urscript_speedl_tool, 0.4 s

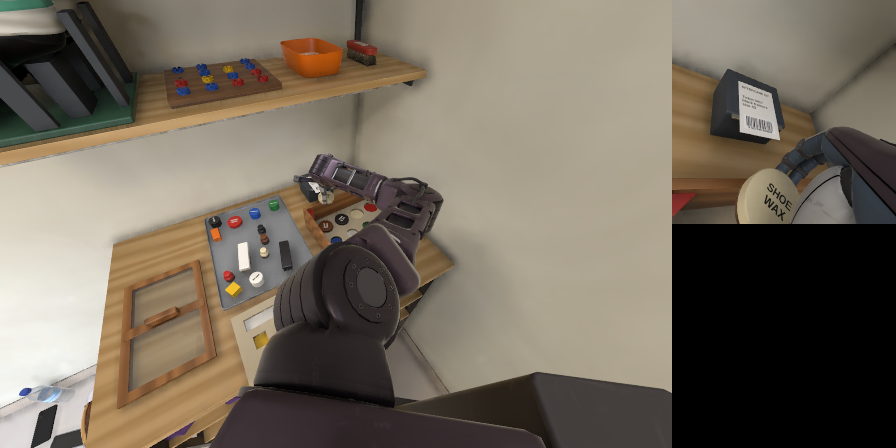R -34 528 595, -1 100 -1, 14 1 99, 49, tips 13 7 105, 20 69 105, 5 68 106, -9 35 47, -18 35 42. Base. Head -83 49. Camera 683, 0 75 66, 100 0 0

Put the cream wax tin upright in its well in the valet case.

speedl(in_tool([-0.188, 0.111, 0.032, -0.02, 0.00, 0.42]), a=5)
rq_move(149)
set_thumb([0.000, 0.000, 0.000])
set_index([0.000, 0.000, 0.000])
set_middle([0.000, 0.000, 0.000])
set_ring([0.000, 0.000, 0.000])
set_little([0.000, 0.000, 0.000])
set_base([0.000, 0.000, 0.000])
set_head([0.00, 0.00])
